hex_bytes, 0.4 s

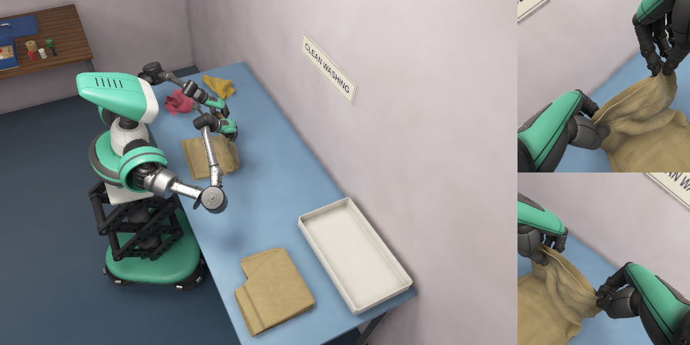R -110 1279 1265, 5 99 16, 85 -13 51, 0, tips 14 42 124, 21 54 126, 5 54 126, -13 47 122, -27 49 110. L -151 1312 1398, 16 98 -9, -98 14 -15, 0, tips 14 -43 122, 16 -58 126, 4 -56 125, -13 -50 121, -27 -52 109. Base. Camera 2320, 2 77 63, 100 -2 0

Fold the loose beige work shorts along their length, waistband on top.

8077EB7F57F1805802FFF8008008008008008008008008008008008008008008008038137F7800800800FFF800800800800800800800800800800800800800800800800800800
